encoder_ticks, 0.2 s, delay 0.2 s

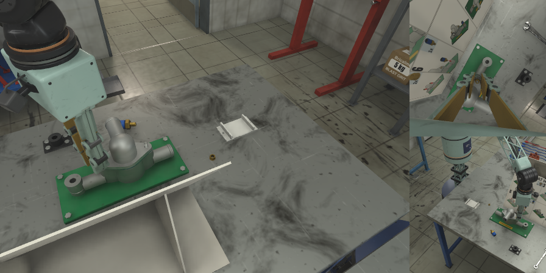R joints 30 69 46 0 66 -52, 955 -532 98, 0 0 -100, 38 -92 0, 20. Torso joints 228. Camera 923 -121 538, -33 -60 -73, -88 47 2
2388,2828,2572,2045,2793,1452,20,228

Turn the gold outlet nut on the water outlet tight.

2386,2818,2598,2045,2776,1040,0,228
